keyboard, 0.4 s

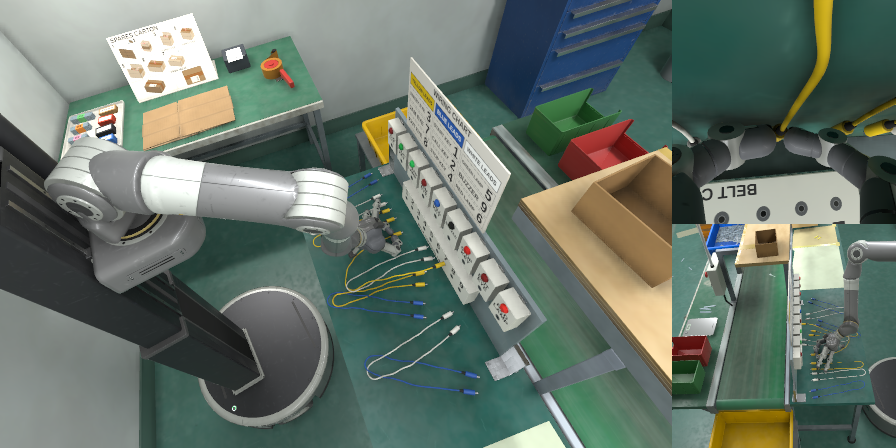R 67 1019 609, 62 66 41, -46 -12 88, 5, tips 0 -19 159, 30 125 156, 0 10 161, -30 125 157. Base. Camera 1781, -11 83 54, 99 13 0

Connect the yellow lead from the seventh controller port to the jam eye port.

> a23 r28 s13 x5 thumb 0 4 -3 index 0 -7 6 middle 0 -7 -4 ring 0 -9 8
